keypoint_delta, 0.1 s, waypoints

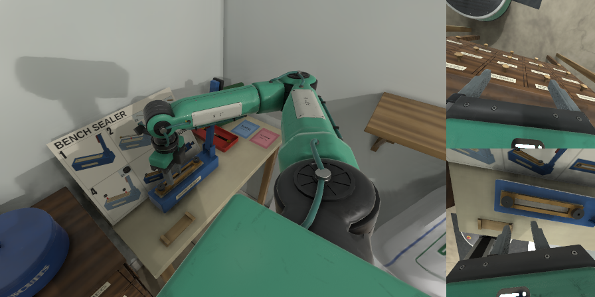R -147 493 408, 0 100 0, 32 0 95, 38. L -510 480 -245, 0 100 0, -56 0 -83, 110. Base. Head -56 43. Camera 629, 1 68 73, 100 -1 0

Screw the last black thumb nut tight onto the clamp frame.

R549495507507499486495499516 L501500500499500499498500500 B500500500 E500500
